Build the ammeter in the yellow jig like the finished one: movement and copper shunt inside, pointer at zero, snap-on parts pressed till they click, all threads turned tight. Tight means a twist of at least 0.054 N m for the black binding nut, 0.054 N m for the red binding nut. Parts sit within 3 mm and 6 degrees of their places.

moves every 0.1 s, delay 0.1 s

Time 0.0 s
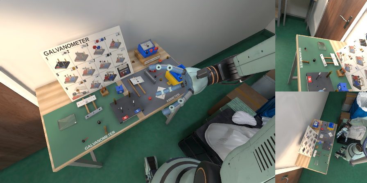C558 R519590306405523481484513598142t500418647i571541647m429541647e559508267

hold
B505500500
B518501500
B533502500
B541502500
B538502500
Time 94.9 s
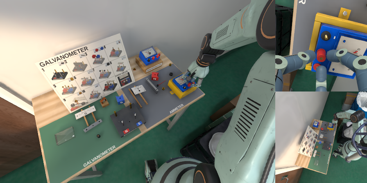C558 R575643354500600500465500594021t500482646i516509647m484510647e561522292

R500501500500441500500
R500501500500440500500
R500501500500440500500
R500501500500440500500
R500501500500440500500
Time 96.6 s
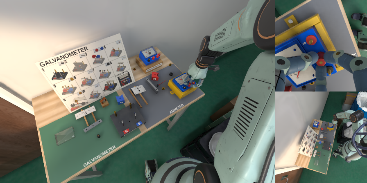C558 R575645354500600500455500411012t500486645i512506646m488507646e561523294

R500500500500558500500t500506498
R500500500500560500500t500507497i490496495m509494495
R500500500500561500500
R500500500500560500500m509493495
R500500500500560500500
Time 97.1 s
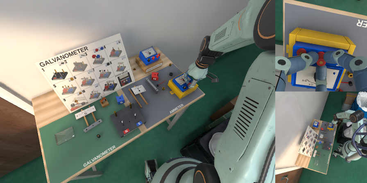C558 R575645354500600500400500491011t500487646i512506646m488507646e561523294

R500500500500560500500
R500500500499560500500
R500500500499560500500
R500500500500561500500
R500500500500561500500
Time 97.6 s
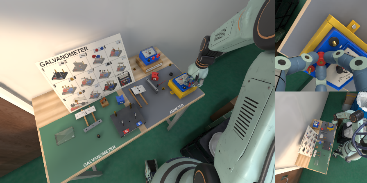C558 R575645354500600500448500585011t500487646i512506646m488507646e561523294

R500500500500560500500
R500500500500559500500
R500500500500559500500
R500500500500560500500
R500500500500560500500
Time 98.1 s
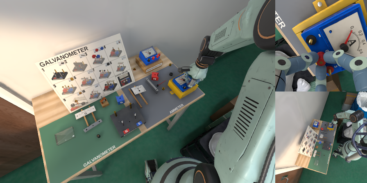C558 R575645354500600500564500577011t500487646i512506645m488507646e561523294

R500500500500559500500
R500501500500560500500
R500501500500561500500
R500500500499560500500
R500500500499560500500
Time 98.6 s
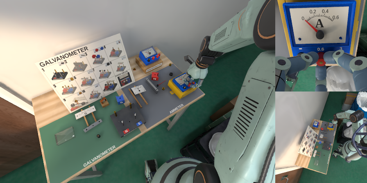C558 R575646354500600500599500487011t500487646i512506645m488507646e561523294

R500501500500559500500
R500500499500560499500
R500500500500560499500
R500501500500556500500t500506498i493497497m507495497
R500500500500535500500t500502499i497499499m502498499
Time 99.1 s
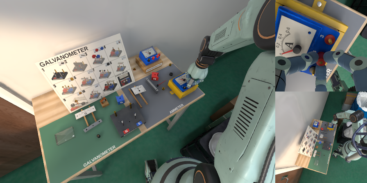C558 R575646354500600500531500405011t500487646i512506645m488507646e561523294

R500500500500513500500t500499500i501501500m499500500
Rt500497500i503502500m498501500
hold
hold
R500500500500496500500
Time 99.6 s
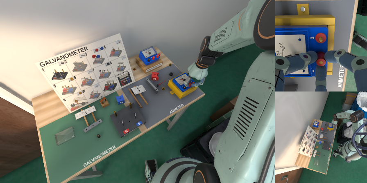C558 R575646354500600500500500400016t500484646i514508646m486508646e561523294

R500497500500476500500t500499500m499501500
R500495501500454500500t500498500i501501500m498501500
R500495501500444500500
R500497500500443500500i501501501
R500498500500442500500t500499501i501501501
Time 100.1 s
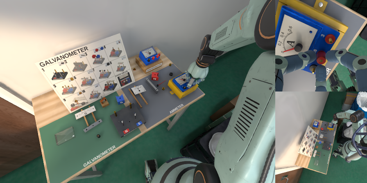C558 R575644354500600500554500416020t500482646i515509646m485509646e561522293

R500499500500442500500
R500499500500443500500m499501500
R500499500500443501500
R500500500500442501500
R500500500500443500500
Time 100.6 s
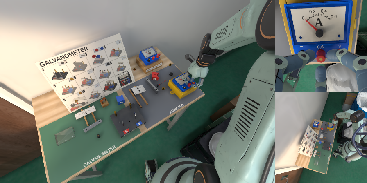C558 R575643354500600500600500507022t500481647i516509647m483509646e561522293

R500500500500443500500
R500500500500443500500
R500501500500443500500
R500501500500442500500
R500501500500442500500
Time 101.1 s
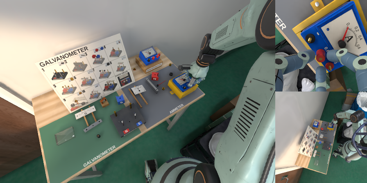C558 R575643354500600500531500595022t500481647i516509647m483510646e561522293

R500501500500442500500
R500502500500443500500
R500502500500443500500
R500503500500443500500
R500504500500446500500t500506500i496497500m504498500
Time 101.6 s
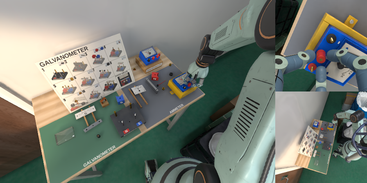C558 R575644354500600500440500580022t500481647i516509647m483510646e561522293

R500504500500466500500
R500503500500487500500t500506500i495497500
Rt500501500m504498500
R500501500500503500500t500504498i496498498m503498499
R500501500500521500500t500507496i492495495m507496496
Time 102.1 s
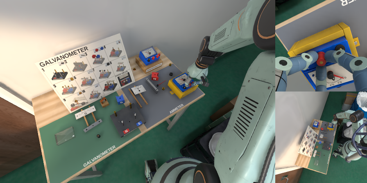C558 R575646354500600500408500539014t500486647i513507647m487508646e561523294

R500500500500540500500
R500500500500548500500
R500500500500549500500t500507496i492495495m506496496
R500500500500550500500t500508496i490495495m507495496
R500500501500550500500i490494494m508495495
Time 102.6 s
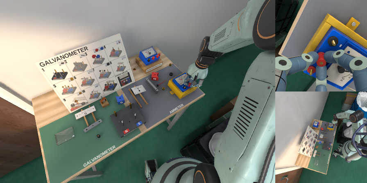C558 R575646354500600500453500588011t500487646i512507646m488507646e561523294

R500500501500549500500m508495496
R500500500500546500500
R500499500500529500500
hold
R500500500500502500500t500507497i492495496m506496497
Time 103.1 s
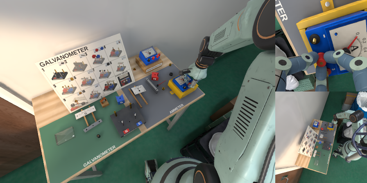C558 R575646354500600500531500595011t500487646i512506646m488507645e561523294

Rt500505498i494496497m504497498
hold
Rt500507497i492495496m506496497
R500500499t500511495i487493493m510494494
R501501498500502500500t500511494
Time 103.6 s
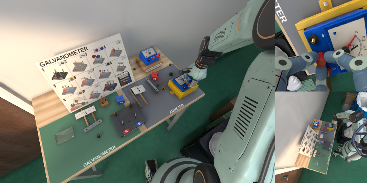C558 R575646354500600500532500595011t500487646i512506646m488507645e561523294

R501501499500512500500i487492492m511493493
R501500500500520500500t500510495m510493494
R500500500500515500500
hold
hold
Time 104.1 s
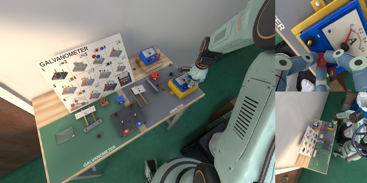C558 R575646354500600500551500586010t500487646i512506646m489507645e561523294

R501500499500517500500
R501500498500533500500
R501500499500539500500i486494492
R500500499500538500500t500512494i483493490m510491494
R500500499500523500500t500514493i480493489m511489493
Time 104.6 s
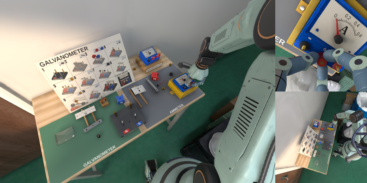C558 R576646353500600500584500554011t500487646i514504646m491508645e562523294

R501500500500509500500t500515492i477493487m512487491
Ri477494487
hold
R501500499500501500500i477495487m511487491
R501500499500509500500
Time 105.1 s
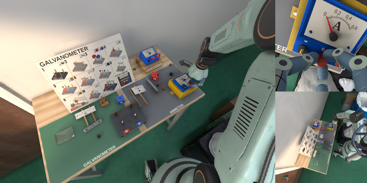C558 R575646353500600500591500541010t500488646i514504646m491508645e562523294

R501500499500518500500
R501500498500522500500
R501500498500522500500t501515492i476497488m510485491
R501500499500514500500
hold
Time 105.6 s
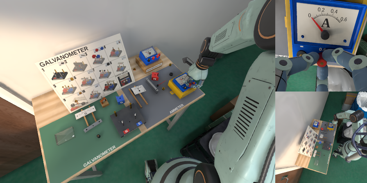C558 R575646353500600500600500510010t500488646i514503645m491508645e562523294

Rt501514492i476499488
hold
Rt501511494i483496491m508488493
R501499498500498500500t500504498i493500498m503496498
R501499499500496500500t500499500i501501500m499500500
R501499499500492500500t500497500i502502500m497502500
R501499499500489500500t500496500i503503500m496502500
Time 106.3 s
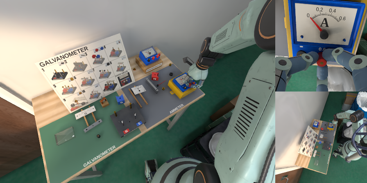C558 R575646353500600500599500511012t500487646i515503646m490508645e562523293

R500499499500487500500
R500498500499486500500m498501500
R500498500500490500500i500501499
R500500500500496500500
Rt500499500i499500500
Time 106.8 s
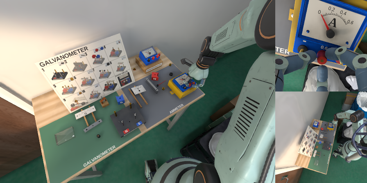C558 R576645353500600500595500532020t500483646i518506646m487510645e562522293

hold
R500499500
R500497500
R500494500
R500489500
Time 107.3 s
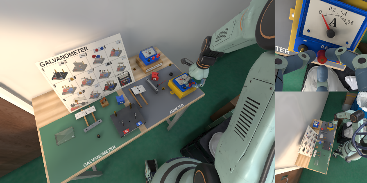C558 R576645353500600500595500532020t500482646i518506646m487510645e562522293

R498485499500499500500t500497500i502502500m497501501
R489484494501493500500i502504500m496501501
R477484488501485499500m495501501
R463487480500475499500t500498500i501503500
R453490475499467500500i500502501m498500501
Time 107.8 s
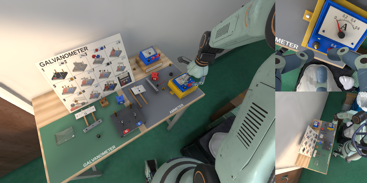C558 R569637349501600501589499547026t500479646i519509646m483511646e558518287

R447492472499462500500
R446494472499459500500
R445496471499458501500
R446498471499458501500
R445499470499456501500
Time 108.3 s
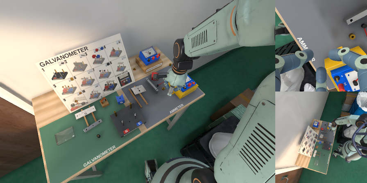C558 R540634334501600500534499594028t500478646i519511647m481511647e549511274

R445500471499455501500
R445501471499455502500
R444502471499455502500
R445503471500455502500
R444504471500455502500
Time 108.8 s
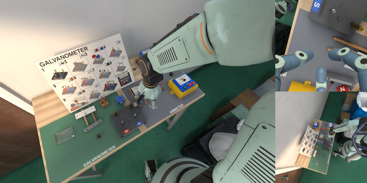C558 R510634318500600501453500588028t500478646i519511647m481511647e542509268

R445506471500455502500
R445507471501455501500
R445509471501456501500
R445511471500457502500
R445514471500458502500
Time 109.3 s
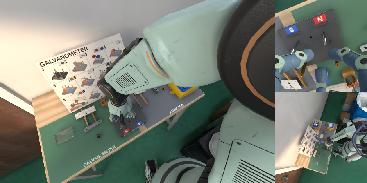C558 R478638301498600501401498516028t500478646i519511647m481511647e527512267

R446517472501459501500
R450522474501461501500
R455527476500465500500
R466531482499473498500
R479530490499481498500
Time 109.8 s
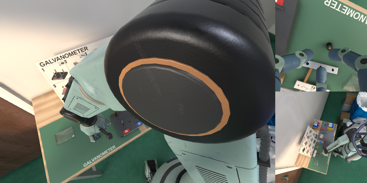C558 R453650288499600501412500452028t500478646i519511647m481511647e506522269

R491519496499490499500
R498507499
hold
R500500500
R500501500
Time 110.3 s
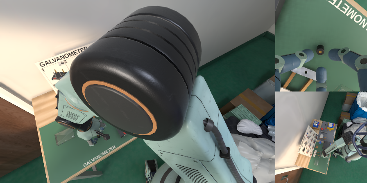C558 R451656287500600500417500444028t500478646i519511647m481511647e502526270

R501508501
R502516501
R502518501
R501516500
R500509500
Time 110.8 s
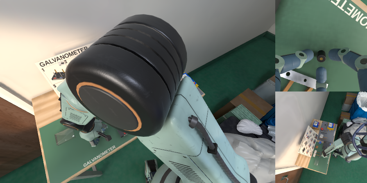C558 R451663287500600500417500444028t500478646i519511647m481511647e498529272

R500503500
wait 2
Ri498499499m501499499
Rt500503499i494497498m505497498
Rt500504500i495498500m504497500
Ri496498500
Rt500503501i497498501m502499501
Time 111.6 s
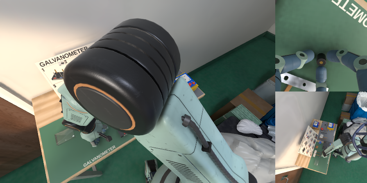C558 R451663287500600500417500444021t500480646i515509646m484509646e498530272

Rt500504500i496498500m504498500
Rt500504500i496498500m504498500
Rt500505500i495497500m504497500
Rt500502501i500500499m500500499
Rt500502498i495497497m505497497
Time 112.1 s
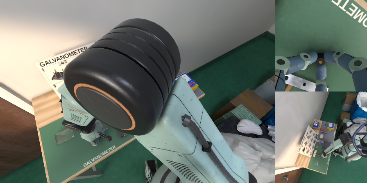C558 R451663287500600500417500444013t500485647i512507647m487507647e498530272

Rt500505497i491495495m509495495
Rt500508495i488493493m512493493
Ri489494494m511494494
R500498500
R500495500
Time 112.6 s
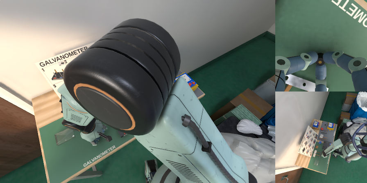C558 R451663287500600500417500444011t500486646i511506646m488506646e498530272

R500490500
R500488500
R500492500
hold
hold
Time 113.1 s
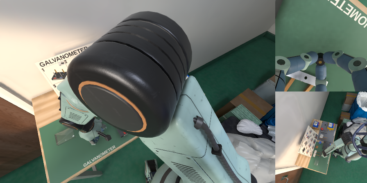C558 R451659287500600500417500444011t500486646i511506646m488506646e500527271

hold
R505486502501497502500
R511472506501494503500
R523466512501492503500
R534467518502490502500
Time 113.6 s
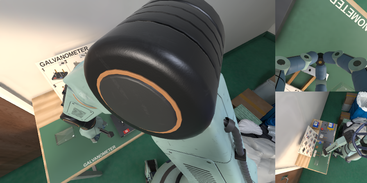C558 R455651289497600501420498439011t500486646i511506646m488506646e506523270

R542471523502490501500
R547476526501491500500
R549481527501492499500
R551484527501493499500
R552486528501494498500
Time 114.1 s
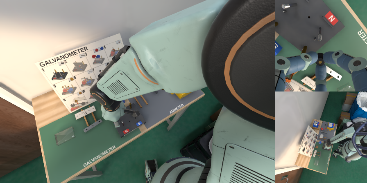C558 R479638302495600503432499427011t500486646i511506646m488506646e528512267

R552488529501494498500
R552491529501495498500
R553493529501496498500
R553495529501496497500
R553496529501496497500
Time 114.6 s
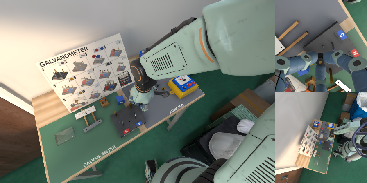C558 R507632317496600504439501420011t500486646i511506646m488506646e542508264

R553497529501496498500
R553498529501496498500
R553500530500496497500
R553502530500495497500
R553505530500494498500
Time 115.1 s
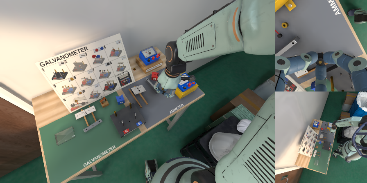C558 R536631333499600504446503416011t500486646i511506646m488506646e548509268

R554507530500493498500
R552510528500493498500
R547513526499493498500
R536518521498493499500
R525521515498494500500
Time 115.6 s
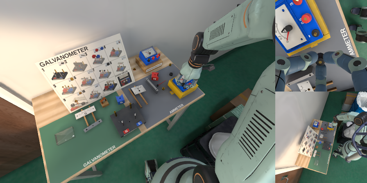C558 R564637348500600501459501409011t500486646i511506646m488506646e556516284

R513514507
R505505502500499499500
hold
hold
R499504499
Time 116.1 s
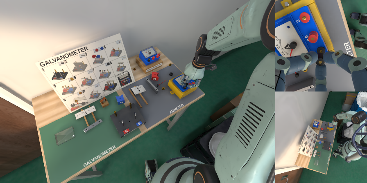C558 R568640350500600500462500408011t500486646i511506646m488506646e558518288

R499508499
R500508499
R500507499
hold
hold
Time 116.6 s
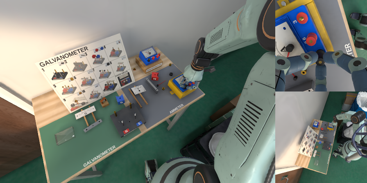C558 R568644349500600500462500408011t500486646i511506646m488506646e558519289

hold
R500501500
R500503500t500508496m509495495
R501503500
R501503500500504500500
R500501500500525500500
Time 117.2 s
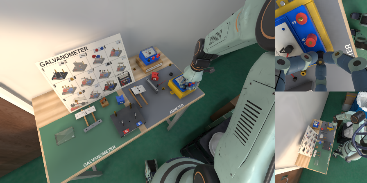C558 R568645349500600500462501408011t500486646i510506646m488507646e558520290

R500501500500547500500
R500501501500558500500
R499501501499560500500
R499501501499560500500
R500501501500560500500
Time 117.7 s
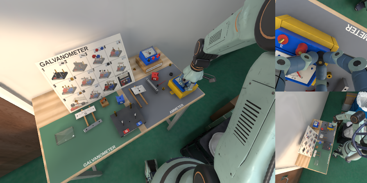C558 R568645349500600500407500464011t500486646i510506646m488507646e558520290

R500501500500560500500
R500501500500559500500
R500501501500560500500
R501500501500561500500
R501501501499560500500
